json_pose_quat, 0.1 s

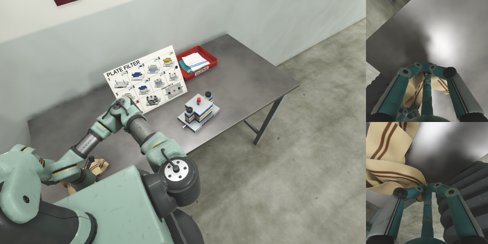R 309 99 78, 0 0 -100, -91 -41 0, 1, tips 0 -8 145, 9 4 146, -5 5 146. L 433 235 78, 0 0 -100, 100 5 0, 0, tips 0 5 147, 4 -4 147, -11 -6 146. Base. Camera -102 -171 913, 52 -23 -82, -47 -88 -5
{"right": {"position": [0.309, 0.099, 0.078], "rotation": [0.001, -0.840, 0.542, -0.001], "gripper": 0.001, "thumb": [0.000, -0.008, 0.145], "index": [0.009, 0.004, 0.146], "middle": [-0.005, 0.005, 0.146]}, "left": {"position": [0.433, 0.235, 0.078], "rotation": [0.001, 0.688, 0.726, 0.000], "gripper": 0.000, "thumb": [0.000, 0.005, 0.147], "index": [0.004, -0.004, 0.147], "middle": [-0.011, -0.006, 0.146]}, "base": [0.000, 0.000, 0.000]}

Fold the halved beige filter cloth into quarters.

{"right": {"position": [0.312, 0.073, 0.109], "rotation": [0.000, -0.833, 0.553, -0.001], "gripper": 0.042, "thumb": [0.000, 0.020, 0.124], "index": [-0.027, -0.016, 0.111], "middle": [0.030, -0.018, 0.109]}, "left": {"position": [0.429, 0.227, 0.110], "rotation": [0.001, 0.632, 0.775, 0.000], "gripper": 0.046, "thumb": [0.000, -0.026, 0.122], "index": [-0.032, 0.018, 0.108], "middle": [0.026, 0.015, 0.112]}}
